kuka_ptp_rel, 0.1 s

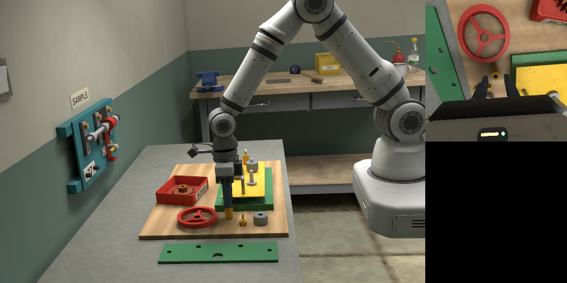R joints -12 32 113 0 35 11, 534 102 71, 0 0 -100, 3 -100 0, 36. Torso joints 509. Base. Camera 389 1242 589, 15 -95 -29, -99 -13 -8

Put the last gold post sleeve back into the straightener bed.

PTP_REL {A1 0.02, A2 0.17, A3 -0.12, A4 0.01, A5 -0.02, A6 -0.03}
